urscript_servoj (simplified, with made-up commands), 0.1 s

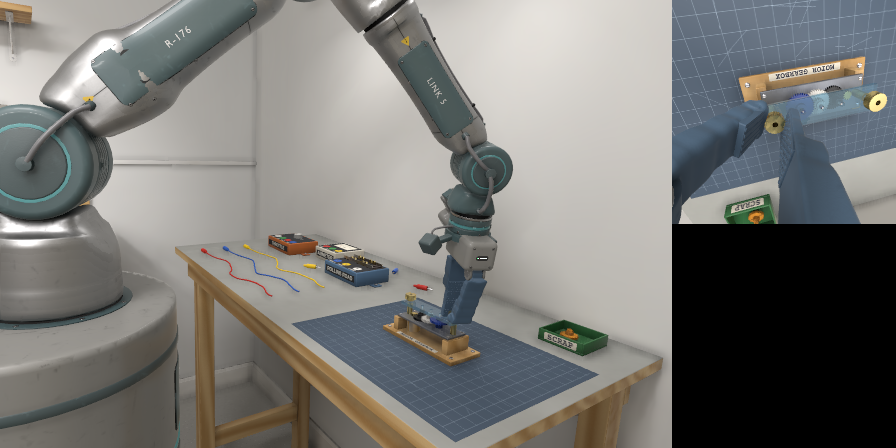R joints 17 42 98 16 40 -7, 598 -124 73, 6 17 -98, 38 91 18, 17. Torso joints 243. Base. Camera 35 -644 344, 52 84 -17, 85 -52 4
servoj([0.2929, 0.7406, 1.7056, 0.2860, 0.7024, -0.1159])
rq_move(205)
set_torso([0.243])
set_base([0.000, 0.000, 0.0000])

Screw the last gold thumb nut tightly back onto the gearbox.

servoj([0.2784, 0.7110, 1.7681, 0.2564, 0.5716, 0.4803])
rq_move(255)
set_base([0.000, 0.000, -0.0001])
